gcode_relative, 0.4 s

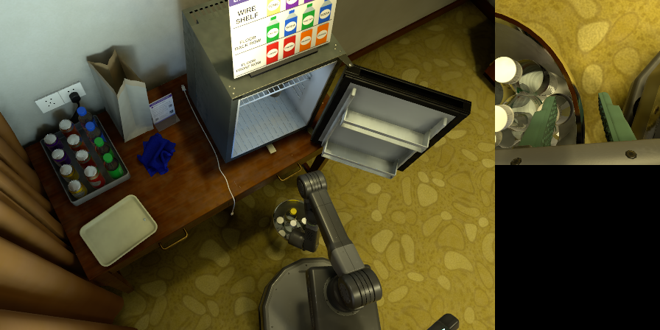R 369 28 249, 18 -40 -90, -91 -41 0, 44. Base. Camera -70 536 2343, 38 -10 -92, -6 -99 9

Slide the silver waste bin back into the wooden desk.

G91 G1 X-0.5 Y-0.1 Z-2.1 A0.0 B0.0 C0.0 S3.7
